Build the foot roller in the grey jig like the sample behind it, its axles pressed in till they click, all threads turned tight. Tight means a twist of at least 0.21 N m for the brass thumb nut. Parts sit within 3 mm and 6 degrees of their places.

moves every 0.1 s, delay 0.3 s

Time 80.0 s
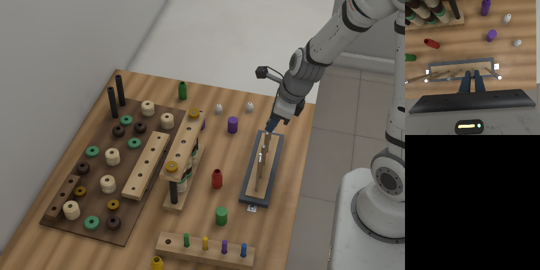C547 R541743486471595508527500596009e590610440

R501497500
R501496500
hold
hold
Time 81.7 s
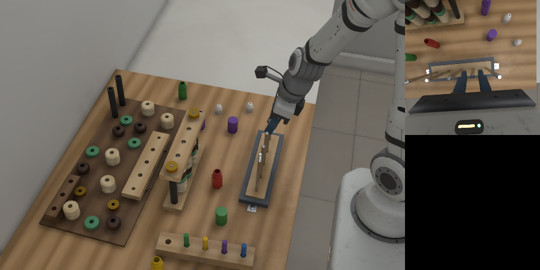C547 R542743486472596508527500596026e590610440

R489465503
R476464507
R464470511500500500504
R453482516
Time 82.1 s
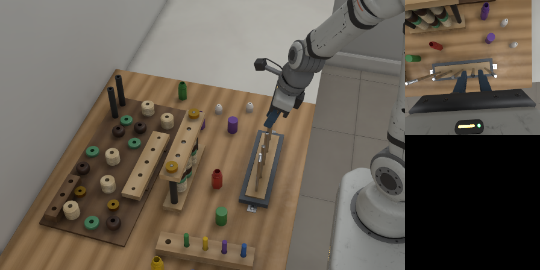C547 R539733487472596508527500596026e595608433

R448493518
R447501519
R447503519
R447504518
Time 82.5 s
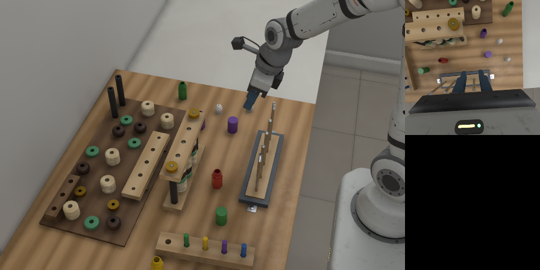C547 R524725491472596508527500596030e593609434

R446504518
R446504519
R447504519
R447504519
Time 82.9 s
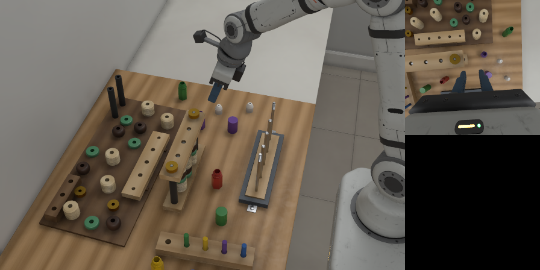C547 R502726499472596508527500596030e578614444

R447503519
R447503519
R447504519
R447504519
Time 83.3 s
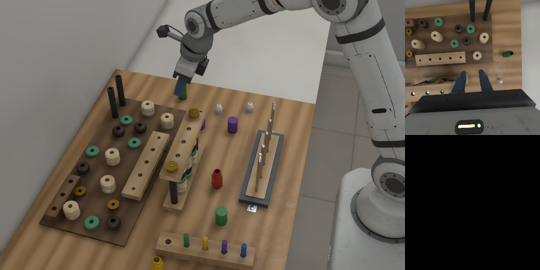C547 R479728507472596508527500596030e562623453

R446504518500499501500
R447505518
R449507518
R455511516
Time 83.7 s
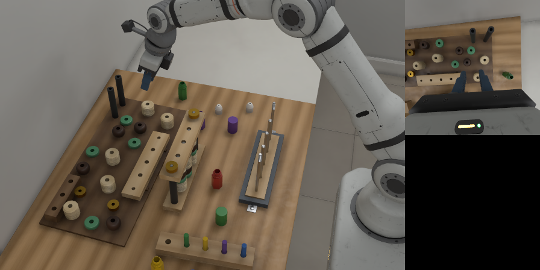C547 R457729514472596508527500596030e547636460

R463514514
R476513509
R486510505
R494505502
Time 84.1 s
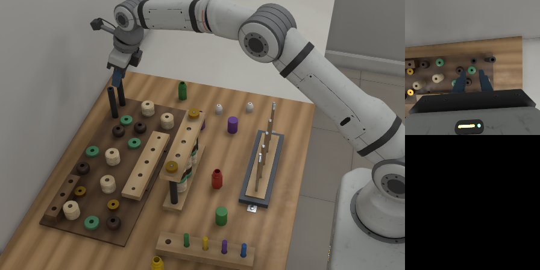C547 R437733521472596507526500596030e532656467

hold
hold
hold
R500505501
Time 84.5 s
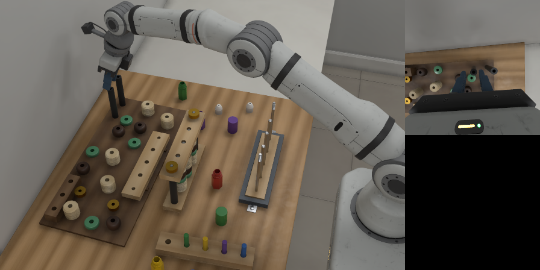C547 R432737523472596508526500596030e527668469

R499512502
R499522502
R500527501
R500525500
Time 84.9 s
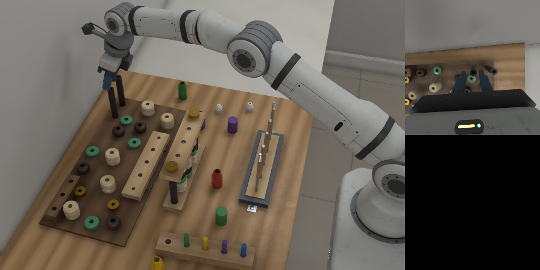C547 R432739523471595508526500596030e527668469

R500517500
R500509500
hold
hold
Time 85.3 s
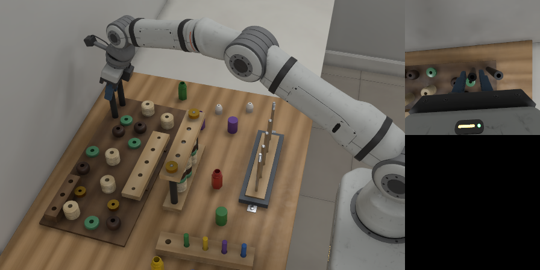C547 R431749524471595508526500596030e526672470

R501499500500500500470
hold
hold
hold
hold
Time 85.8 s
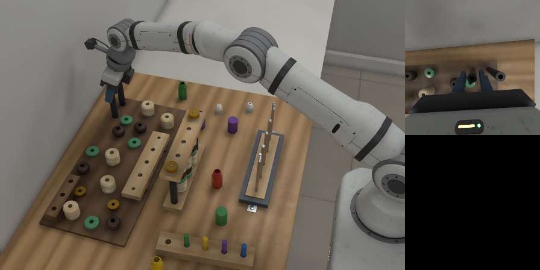C547 R432750524471596508526500597030e525673471

hold
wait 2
R500494500
R500486500
R501472500
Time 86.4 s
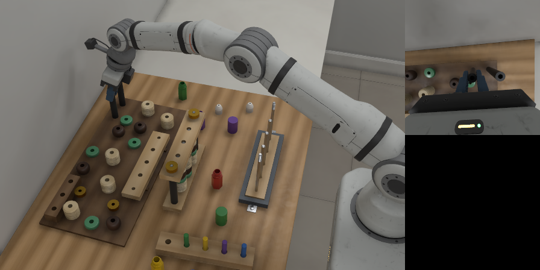C547 R432750524471596508526500596018e525673471

R504463499
R515462496
R528468493
R542475490
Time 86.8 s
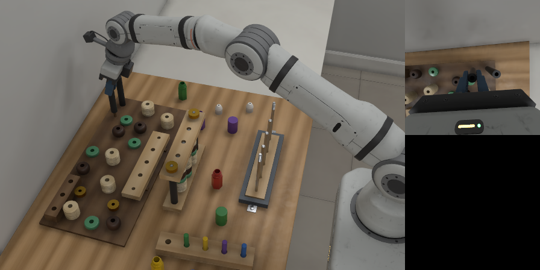C547 R432742524471595508526500596018e526671470

R551482488
R554485487
R554486487
R554487488
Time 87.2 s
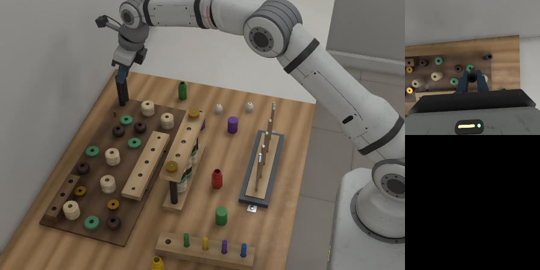C547 R445730521471595508526500596018e535653467

R554487487
R554486487
R554486487
R554486487
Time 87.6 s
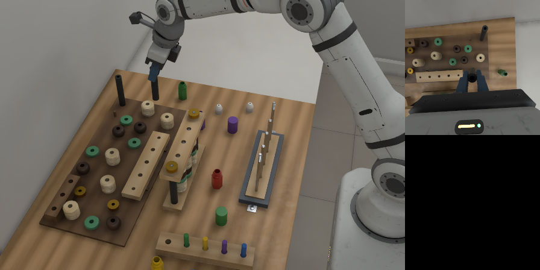C547 R467724516471595508526500597018e551633460

R553486487
R554486487
R553487488
R553487488
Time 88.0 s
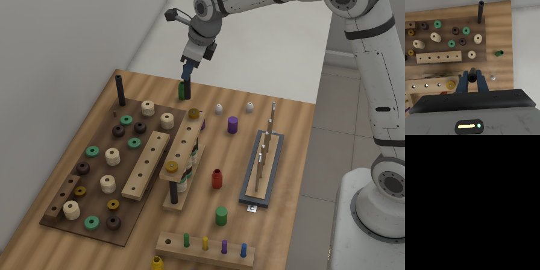C547 R490719510471595508526500597018e567620453

R553487488
R554488487
R553490487
R549494488
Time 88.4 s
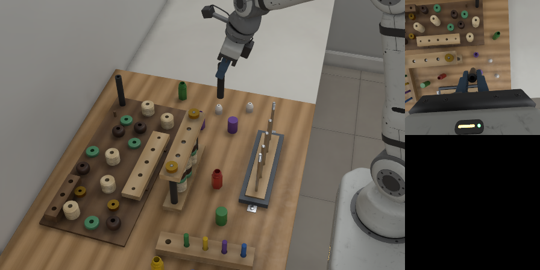C547 R512713505471595508526500597018e583612443

R542497490
R530499493
R519500496
R509500498
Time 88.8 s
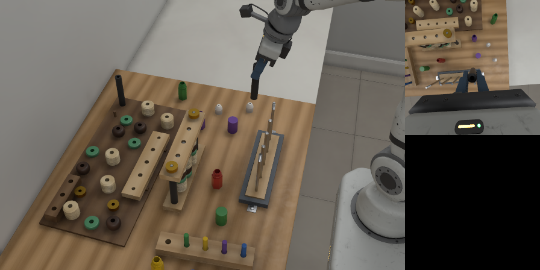C547 R534710500471595508526500597018e597608431

hold
hold
hold
hold
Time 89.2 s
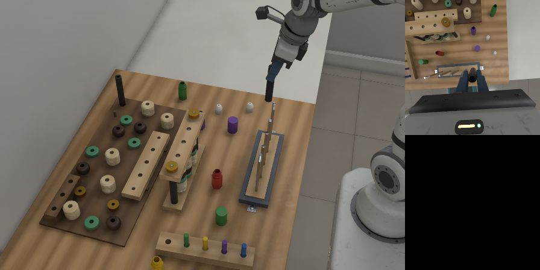C547 R541710498471596508526500597018e602607426

R504500500
R507501499
R509501498
R509501498
R506502499
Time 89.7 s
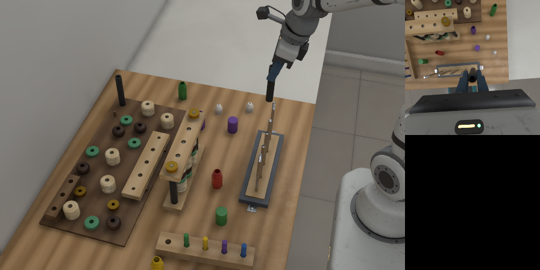C547 R542710498472596508526500597018e602607426

R502503500
R500504500
R500505500
R500505500
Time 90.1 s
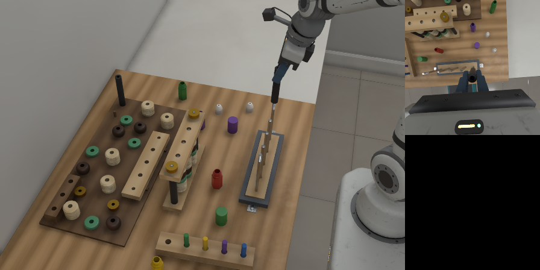C547 R545711498472596508526500597018e603607424

R500505500
hold
hold
hold
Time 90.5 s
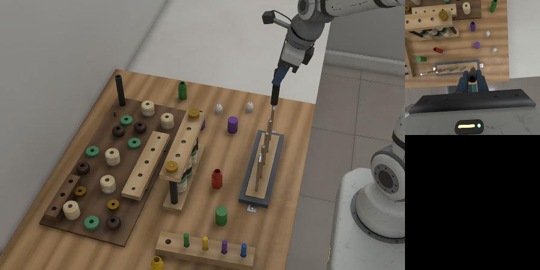C547 R545712498472596508526500597018e602607425

R500505500
R500513500
R500526500
R500536500
R500545500500501500500
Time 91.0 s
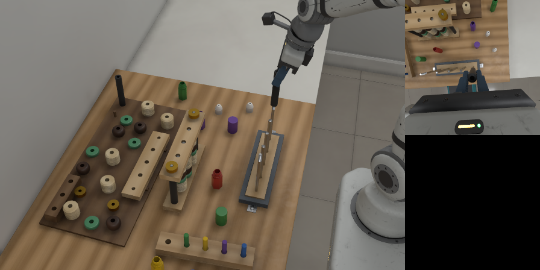C547 R545714498472596508526500597018e602607426

R500549500
R501547500
R501540500
R501528500
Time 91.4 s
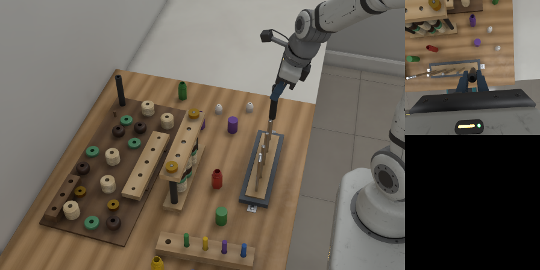C547 R544728498472596507526500596018e597608435

R501517500501500500512
R501508500
hold
hold
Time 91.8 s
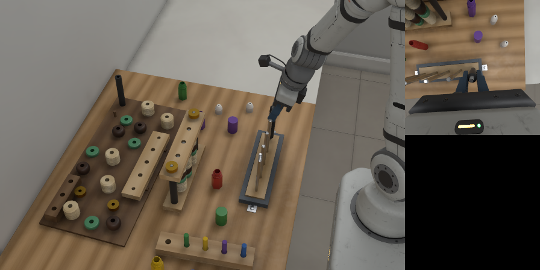C547 R544745498471596507527500596018e589612448

hold
hold
hold
hold
R499500500
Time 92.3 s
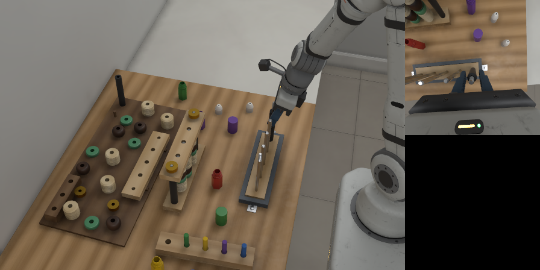C547 R545747498471595508527500596030e588613449

hold
R499500500
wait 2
R498495500
R494490502
R481488506
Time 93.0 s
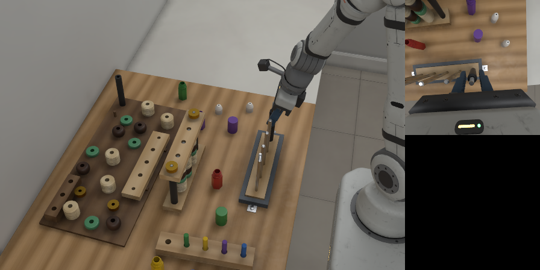C547 R544747498471595508527500596030e588613449

R468489510
R456492514500500501500
R450494517500500502500
R447496519500500502500
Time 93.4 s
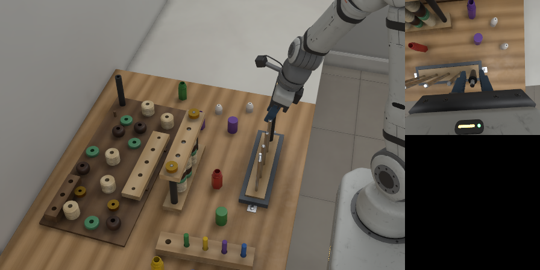C547 R541744499471595508527499596030e587612448

R447497521500500503500
R447497520501500503500
R448497520501500503500
R447497519501500503500
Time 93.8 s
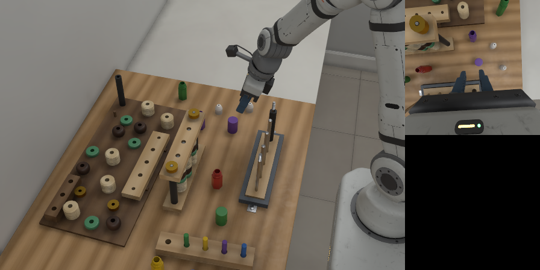C547 R521741505470595508527500596030e579616452

R447498520501500503500
R447498520501500503500
R447498520501500503500
R447497520501500503500
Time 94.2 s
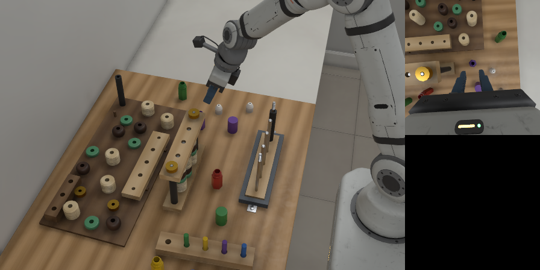C547 R496740514466594509527500596030e564625460

R447497520501500503500
R448498520501500503500
R447498520501500503500
R447497520501500503500
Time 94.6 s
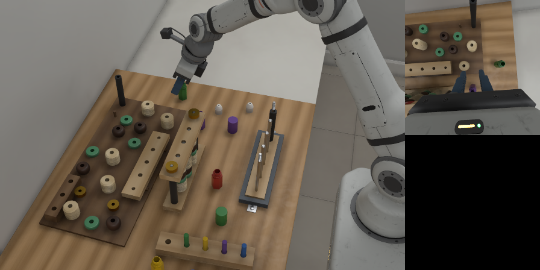C547 R476739522464593510527500596030e555632464

R448497520501500503500
R452498518
R458499516500500502500
R470499512
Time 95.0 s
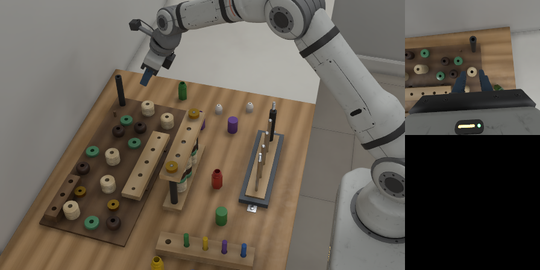C547 R454738530461591511527500596030e543646470

R482498507
R492498503
hold
hold
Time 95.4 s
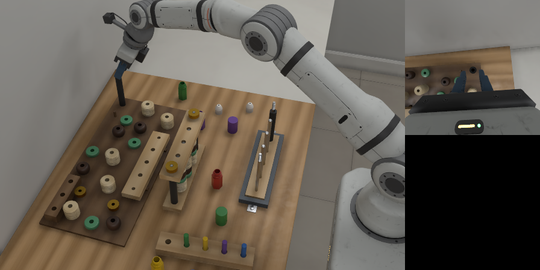C547 R437738536459591511527500596030e533663475

hold
hold
hold
hold
R501499500
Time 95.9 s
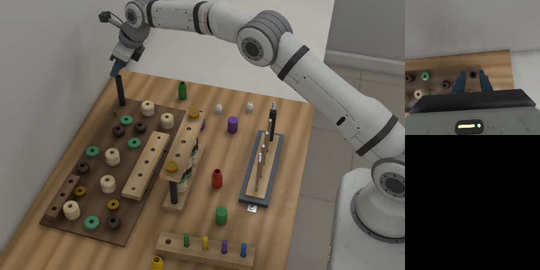C547 R435738537458590511527500596030e532665475

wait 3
R500505499
R500512499
R500522500
R500528500
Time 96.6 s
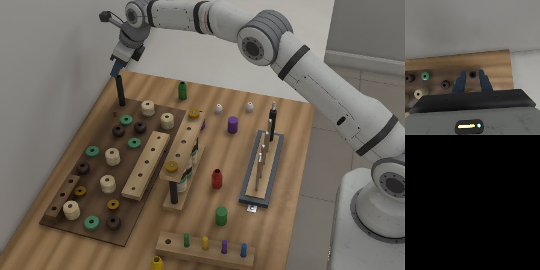C547 R435738537458590511527500596030e532665475

R500525500
R500516500
R501507500
hold
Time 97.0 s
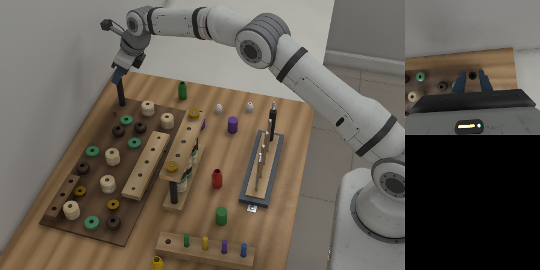C547 R435746537458590511527500596030e531668476

R500500500
R500500500500500500470
hold
hold
